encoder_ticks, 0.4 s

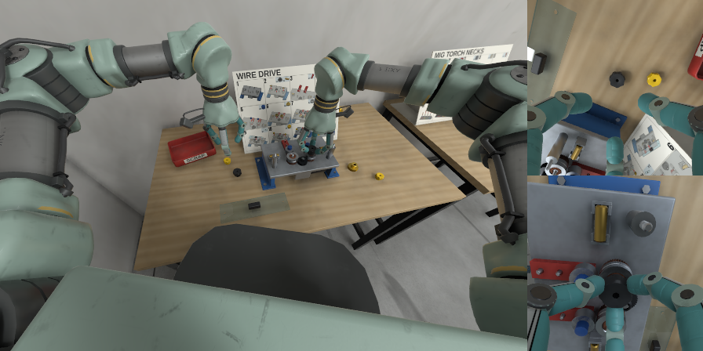R joints 100 21 -102 85 -110 100 36, 548 -93 125, 0 0 -100, -100 8 0, 25, tips 0 -19 145, 18 11 146, -18 10 145. L joints 102 38 -93 106 -116 111 107, 480 173 172, 0 0 -100, 24 97 0, 50, tips 0 33 146, 29 -17 147, -29 -17 146. Torso joints 314. Base. Camera 100 11 541, 59 8 -80, 14 -99 0
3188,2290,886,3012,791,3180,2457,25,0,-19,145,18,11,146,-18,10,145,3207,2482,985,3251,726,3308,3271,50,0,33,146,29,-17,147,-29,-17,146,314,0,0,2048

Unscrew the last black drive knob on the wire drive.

3223,2284,830,3012,852,3127,1753,9,0,2,133,-10,-7,125,11,-5,125,3207,2482,985,3251,726,3308,3271,51,0,33,146,29,-17,147,-29,-17,147,315,0,0,2048
